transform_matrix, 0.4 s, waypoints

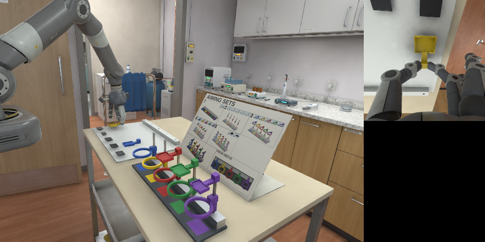R 641 224 52, 11 0 -99, 26 96 3, 10, tips 0 -18 175, 30 104 172, 0 15 177, -30 105 172. Base. Camera -36 -833 431, 72 63 -29, 67 -74 5
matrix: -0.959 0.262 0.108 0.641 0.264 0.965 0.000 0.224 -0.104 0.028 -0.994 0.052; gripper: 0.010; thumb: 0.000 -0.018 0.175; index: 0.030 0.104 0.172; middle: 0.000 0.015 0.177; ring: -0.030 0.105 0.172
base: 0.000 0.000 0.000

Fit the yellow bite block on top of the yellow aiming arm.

matrix: -0.959 0.263 0.106 0.616 0.265 0.964 0.000 0.146 -0.102 0.028 -0.994 0.090; gripper: 0.000; thumb: 0.000 -0.001 0.168; index: 0.030 0.101 0.173; middle: 0.000 -0.012 0.164; ring: -0.030 0.095 0.177
base: -0.001 0.000 0.000
